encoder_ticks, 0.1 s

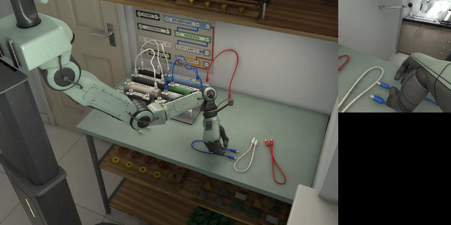R joints 18 33 56 -41 -102 149, 579 -335 38, 20 -42 -88, -94 -33 -5, 10, tips 22 35 129, 23 77 131, 8 52 89, -13 48 79. Torso joints 707. Base. Camera -414 -946 1249, 55 52 -65, 66 -75 -4
2250,2420,2690,1584,884,3739,10,22,35,129,23,77,131,8,52,89,-13,48,79,707,0,0,2048

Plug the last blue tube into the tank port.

2260,2437,2624,1590,923,3771,9,22,35,128,23,76,131,8,53,89,-13,48,80,707,0,0,2048
